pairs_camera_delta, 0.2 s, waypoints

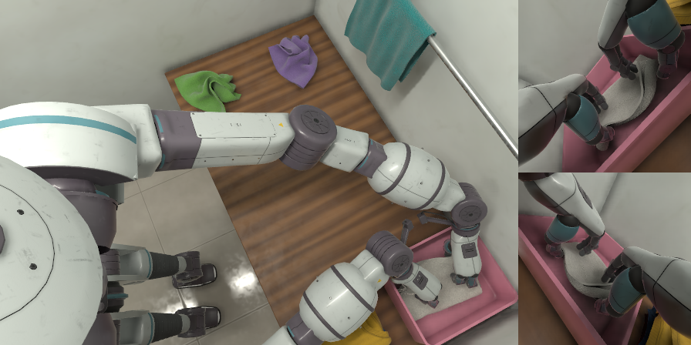R 437 318 1049, 12 35 93, 77 56 -31, 43, tips 21 26 153, 30 89 155, 6 90 155. L 563 267 1070, 23 36 90, -20 -89 41, 43, tips 21 -27 153, 30 -89 154, 6 -90 154. Base. Camera 1148, 0 -33 -94

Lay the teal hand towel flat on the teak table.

R: position x=-2 y=-7 z=-8 rotation rx=-0.3 ry=+0.6 rz=+0.0 thumb thumb_x=+0 thumb_y=+0 thumb_z=+0 index index_x=+1 index_y=+0 index_z=+0 middle middle_x=+0 middle_y=+0 middle_z=+0 | L: position x=+0 y=-7 z=-8 rotation rx=-0.5 ry=-0.3 rz=+0.0 grip=+1 thumb thumb_x=+0 thumb_y=+0 thumb_z=+0 index index_x=+0 index_y=-1 index_z=+0 middle middle_x=+0 middle_y=+0 middle_z=+0 | base forward=-1 left=+0 turn_left=+0.0
